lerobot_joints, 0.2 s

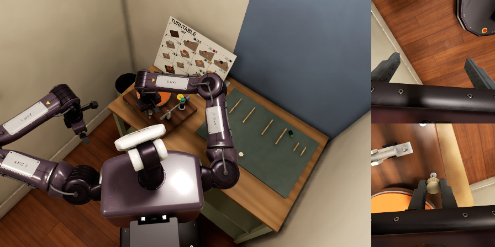R joints 105 3 -116 79 -68 19 -43, 506 14 110, 0 -1 -100, -49 87 0, 22. L joints 134 68 -129 125 -83 14 73, 384 302 188, 0 0 -100, -94 -34 0, 110. Torso joints 757. Base. Camera -188 -26 1293, 46 -10 -88, -9 -99 6
{"right_j1.pos": 105.0, "right_j2.pos": 3.3, "right_j3.pos": -116.2, "right_j4.pos": 79.5, "right_j5.pos": -67.9, "right_j6.pos": 19.0, "right_j7.pos": -43.1, "right_grip.pos": 20, "left_j1.pos": 134.3, "left_j2.pos": 68.0, "left_j3.pos": -129.0, "left_j4.pos": 125.0, "left_j5.pos": -83.5, "left_j6.pos": 14.0, "left_j7.pos": 72.5, "left_grip.pos": 100, "t1.pos": 756.9, "forward.pos": 0.0, "left.pos": 0.0, "turn_left.pos": 0.0}

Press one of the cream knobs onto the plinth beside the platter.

{"right_j1.pos": 104.9, "right_j2.pos": 3.4, "right_j3.pos": -116.3, "right_j4.pos": 79.4, "right_j5.pos": -67.7, "right_j6.pos": 18.9, "right_j7.pos": -43.2, "right_grip.pos": 11, "left_j1.pos": 134.3, "left_j2.pos": 67.9, "left_j3.pos": -129.0, "left_j4.pos": 125.0, "left_j5.pos": -83.5, "left_j6.pos": 14.0, "left_j7.pos": 72.5, "left_grip.pos": 100, "t1.pos": 756.9, "forward.pos": -0.1, "left.pos": 0.1, "turn_left.pos": 0.0}
